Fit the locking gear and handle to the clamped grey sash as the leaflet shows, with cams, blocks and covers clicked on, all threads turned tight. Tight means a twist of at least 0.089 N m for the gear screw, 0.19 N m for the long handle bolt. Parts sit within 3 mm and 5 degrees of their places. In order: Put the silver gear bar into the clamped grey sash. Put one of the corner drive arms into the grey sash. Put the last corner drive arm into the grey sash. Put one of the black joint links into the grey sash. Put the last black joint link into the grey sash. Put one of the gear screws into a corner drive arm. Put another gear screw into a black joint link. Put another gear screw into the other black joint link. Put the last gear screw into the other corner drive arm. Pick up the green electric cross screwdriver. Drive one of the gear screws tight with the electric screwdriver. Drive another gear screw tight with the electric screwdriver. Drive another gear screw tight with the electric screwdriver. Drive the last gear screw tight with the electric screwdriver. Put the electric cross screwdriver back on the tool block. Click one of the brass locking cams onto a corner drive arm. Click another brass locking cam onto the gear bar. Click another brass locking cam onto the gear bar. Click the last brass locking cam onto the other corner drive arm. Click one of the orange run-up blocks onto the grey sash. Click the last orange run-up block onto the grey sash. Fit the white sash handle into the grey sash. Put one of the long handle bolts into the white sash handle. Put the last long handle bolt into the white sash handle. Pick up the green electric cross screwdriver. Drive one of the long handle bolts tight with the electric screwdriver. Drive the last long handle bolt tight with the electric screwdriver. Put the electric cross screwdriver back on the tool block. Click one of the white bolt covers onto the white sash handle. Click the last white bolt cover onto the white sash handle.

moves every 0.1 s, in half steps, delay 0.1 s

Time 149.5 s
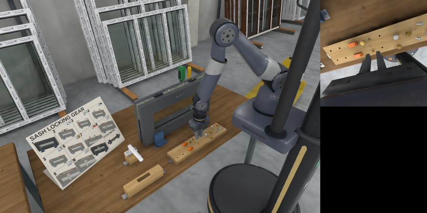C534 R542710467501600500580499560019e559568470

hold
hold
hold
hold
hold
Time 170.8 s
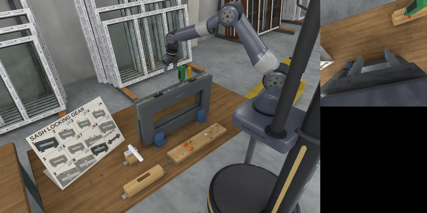C534 R508652566488598515578500562064e579558515

R543522590503498503500
R546520592503500503500
R548518591
R549516588503500501500
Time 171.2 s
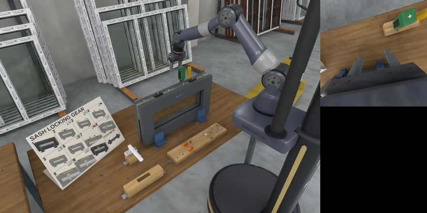C534 R518657586486598517578500563064e583563526

R549514588503500503500
R549514588503500503500
R547512583
R537510567504498500500
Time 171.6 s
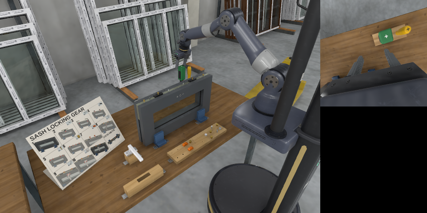C534 R528661606485597518578501563064e587570536

R528508549505498502500
R516504524
hold
hold
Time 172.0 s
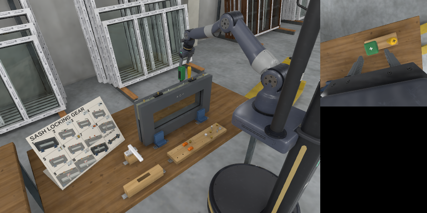C534 R533663615484597520577500564064e588573539

hold
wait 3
R499498498
hold
hold
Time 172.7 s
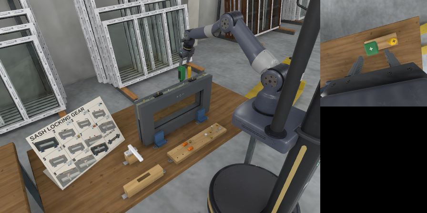C534 R533663615484597520577500564064e588573539

hold
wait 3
R496528501501502502492
R490560506
R485582512
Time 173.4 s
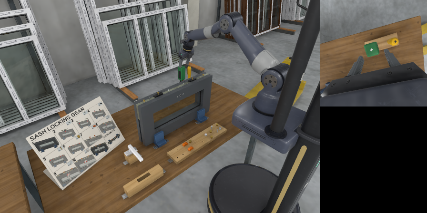C534 R531670616483596520578500563056e587577541

R485584517
R488572513
R493550509
R498524505
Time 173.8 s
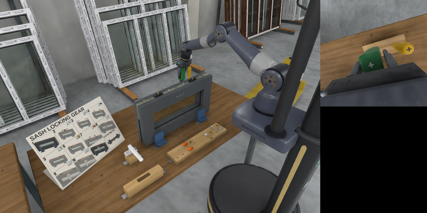C534 R529685619483597520577500563056e583589546

hold
hold
R502498499503500501460
R500498500500500500460
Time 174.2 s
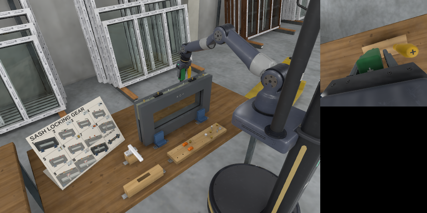C534 R528686619483596521577500563052e583589546

R501498497500500500460
R501498497500500500460
R502498499500500500490
R502498499500500500490
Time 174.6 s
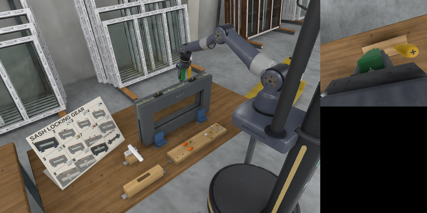C534 R528686619483596521577500563042e583589546

R502498499500500500490
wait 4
R503470497
R503440497
R502420499
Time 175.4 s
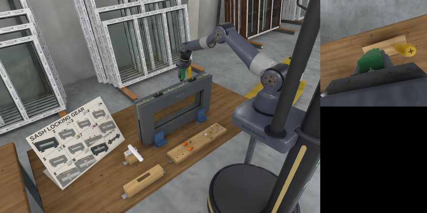C534 R528680619483596521577500563042e584586545

R503418497
R508428486
R513438473
R521436453
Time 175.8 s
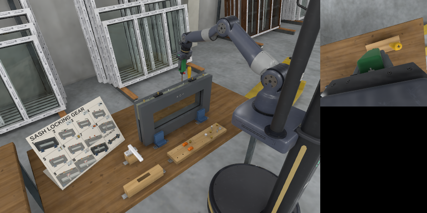C534 R530665616483596521577500563042e586576540

R527426436500502500500
R529418431
R526414434
R524412439
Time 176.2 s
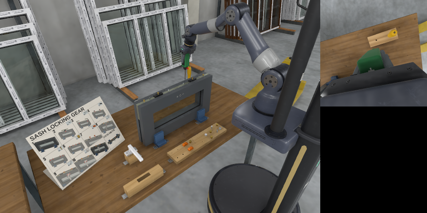C534 R535648602483596521578500563042e593558528

R523410442
R523408444497502499500
R521406445
R523408442
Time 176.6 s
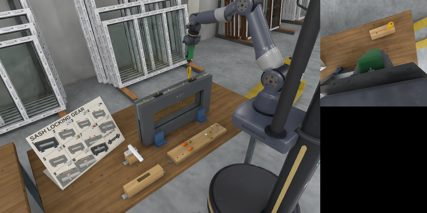C534 R539629590484597520579500562042e601546515

R523412438
R527422430500502500500
R532432421
R535448412
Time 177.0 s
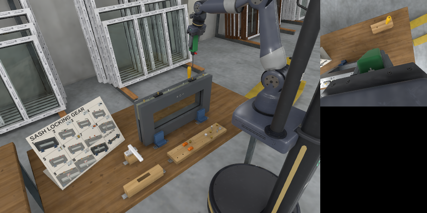C534 R545612575484596521579500561042e611537501

R537462406
R538476404500502500500
R539486406
R532498421499502498500
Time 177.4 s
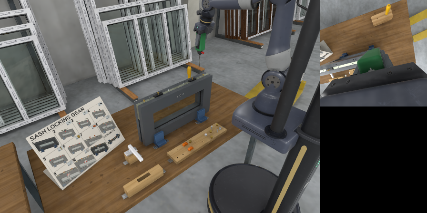C534 R553606554484596521580500560042e624532485

R524504446
R513504473
R505500492498500501500
hold
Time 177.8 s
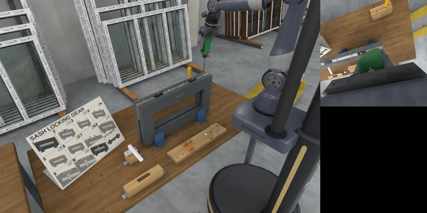C534 R556607546485597521580500560042e628531480

hold
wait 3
R501498502
hold
hold
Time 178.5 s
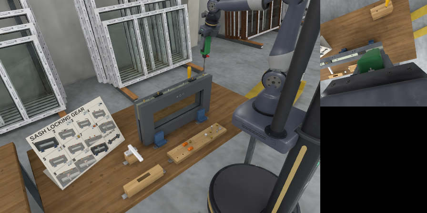C534 R556607547485597521580500560042e628531480

hold
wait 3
R501506502
R499516503
R500518500
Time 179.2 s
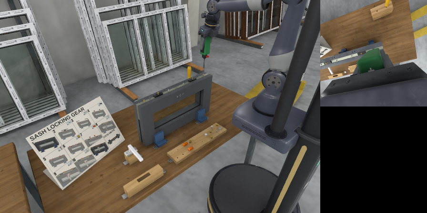C534 R555609547485597521580500560042e627532481

R502514499
R502512499
R502512499
R502510499
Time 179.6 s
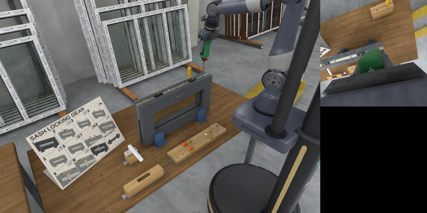C534 R555612547485597521580500560042e626532482

R502508499
hold
hold
R501510502
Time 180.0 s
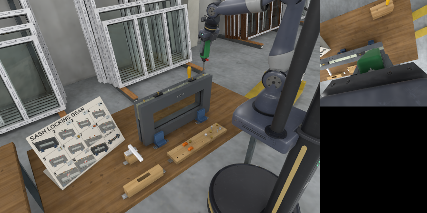C534 R555613547484597521580500560042e627532481

hold
hold
hold
R502510499
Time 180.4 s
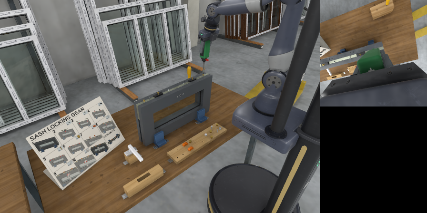C534 R555613547484597521580500560042e626532482

hold
hold
hold
R501510502
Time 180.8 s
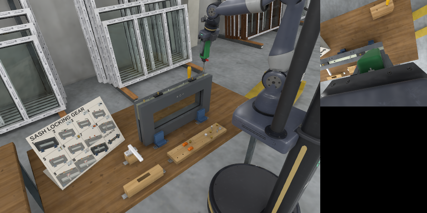C534 R555613547484597521580500560042e626532482

hold
hold
hold
hold
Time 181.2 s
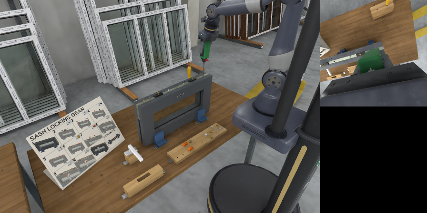C534 R555613547484597521580500560042e626532482

R502510499
hold
hold
R501510502
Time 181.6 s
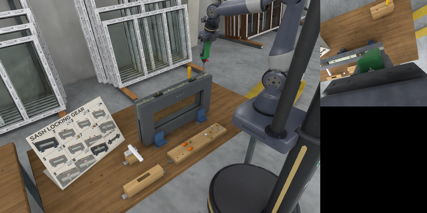C534 R555614547484596521580500560042e626532482

hold
hold
hold
hold
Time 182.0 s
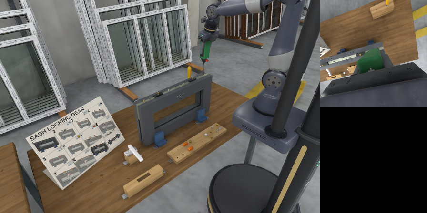C534 R555614547484597521580500560042e626532482

hold
hold
hold
hold
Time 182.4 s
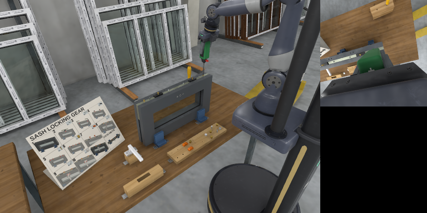C534 R555614547484597521580500560042e626532482

hold
hold
hold
hold
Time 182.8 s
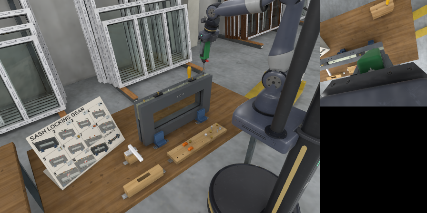C534 R555614547484597521580500560042e626532482

hold
hold
R502506499
hold
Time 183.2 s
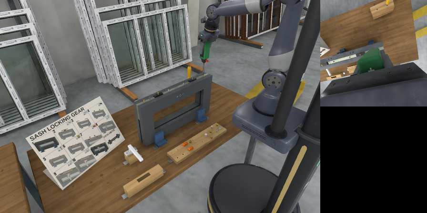C534 R555614547484597521580500560042e626532482

hold
hold
hold
hold
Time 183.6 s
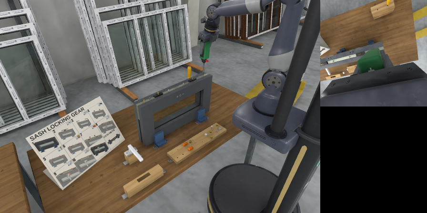C534 R555614547484597521579500562042e626532482

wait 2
R501502502500502500500
R501498502500500500500
R503496501500498500500
R503494501500496500500
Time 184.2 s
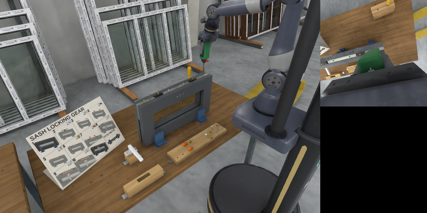C534 R555614547484597520578500562042e626532482

R502490499500492500500
R502484499500490500500
R502476499500492500500
R499470498500494500500
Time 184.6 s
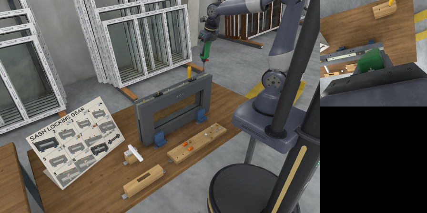C534 R555612547483597519575500567042e627532481

R489468489500500500500
R474468478500504500500
R456468463500506500500
R444468455500506500500
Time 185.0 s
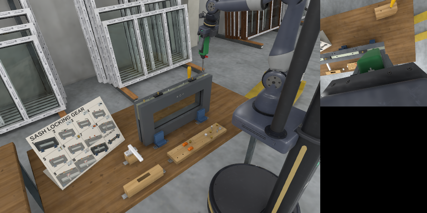C534 R551606543483597519575500566042e626532481

R447478456500508500500
R453490462500510500500
R467508474501508502500
R481518484501504502500
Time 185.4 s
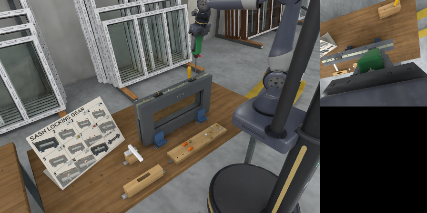C534 R539602534485597521579499561042e622532482

R493512492
hold
hold
hold
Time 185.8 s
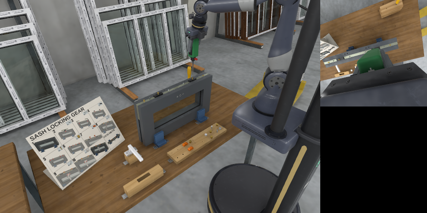C534 R537605533485597521580500560042e621532482

hold
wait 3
R502508499
R502518499
R502520499
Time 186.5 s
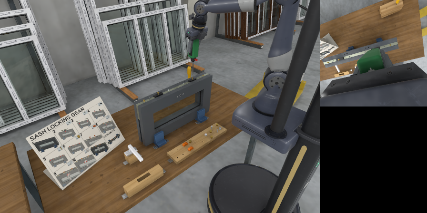C534 R537607533484597521580500560042e621532483

R502516499
R502514499
R503512501
R502508499
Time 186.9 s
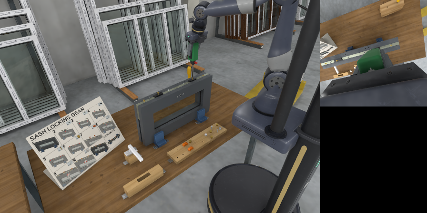C534 R537610532484596521580500560042e620532483

R502510499497502499500
R502512499
hold
hold
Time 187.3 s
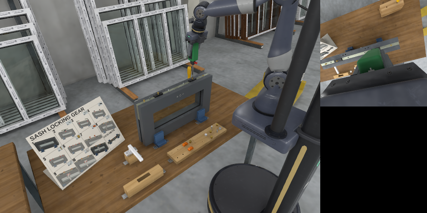C534 R537610532484596522580500560042e620532483

R503512501
hold
R502512499
R502512499
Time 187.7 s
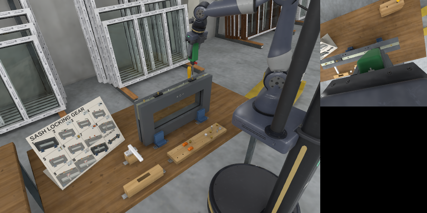C534 R537611533484596521580500560042e620532483

hold
hold
R502512499
hold
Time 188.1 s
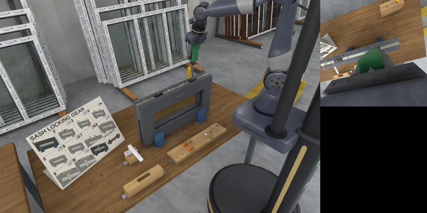C534 R537611533485596521580500560042e620532483

hold
hold
R502512499
hold
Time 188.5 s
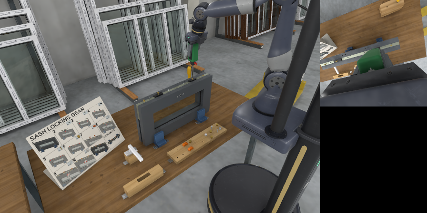C534 R537611533485596521580500560042e620532483

hold
hold
hold
R502510499
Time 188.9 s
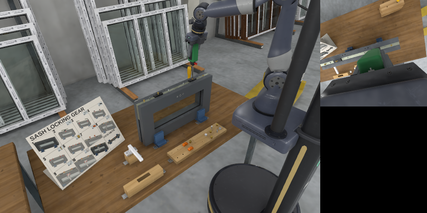C534 R537612533485596521580499560042e619532483

hold
R502512499
hold
hold
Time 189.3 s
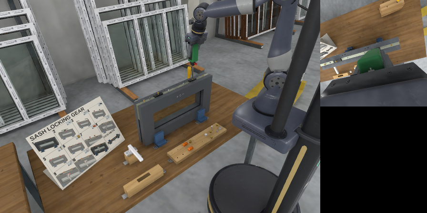C534 R537612533485596521580499560042e619532483

hold
hold
hold
hold
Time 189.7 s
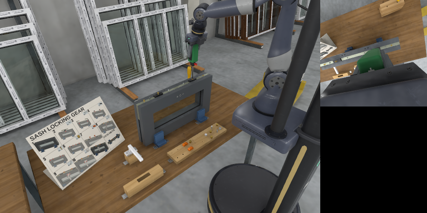C534 R537612533485597521580499560042e619532483

hold
hold
hold
hold
hold
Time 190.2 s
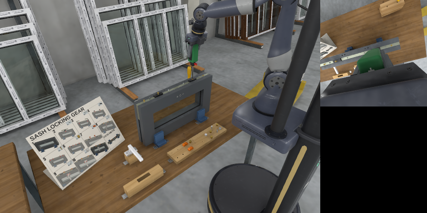C534 R537612533485597521580499560042e619532483

hold
hold
R504508499498504501500
hold
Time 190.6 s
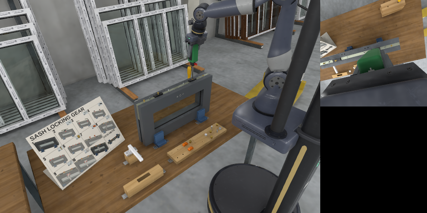C534 R537612533484597521579499561042e619532483

R504504499
R502500499498502501500
R502498499498500501500
R502496499498498501500
R502492499498494501500
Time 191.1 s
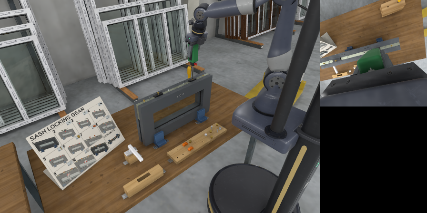C534 R537612533484596521579500562042e620532483

R502488499498490501500
R502478499498492501500
R504474499500494500500
R495474493
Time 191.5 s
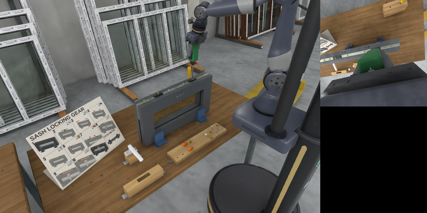C534 R537610532483597519575500566042e621532483

R482478486500500500500
R459482473500504500500
R440486457500506500500
R430490446500506500500
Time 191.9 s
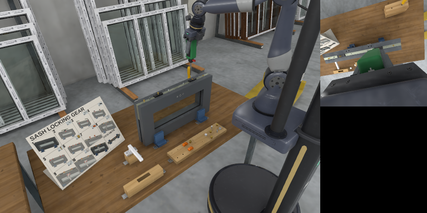C534 R530605528483597519576500565042e616533483

R428490442500506500500
R428492440500506500500
R428494440500506500500
R428496440
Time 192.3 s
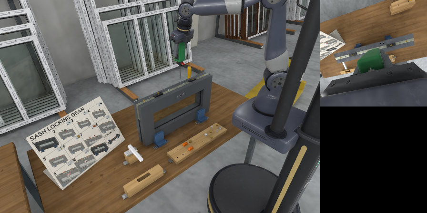C534 R514604514485597520579499562042e603536483

R428498442
R428498442498502501500
R427498444
R439500453
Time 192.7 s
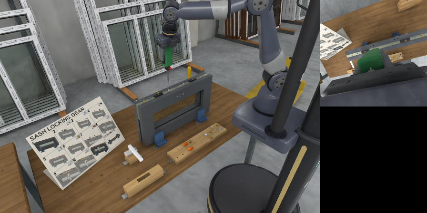C534 R497604501486597520580499560042e588543481

R454502464
R474500478501500502500
R492498490
hold
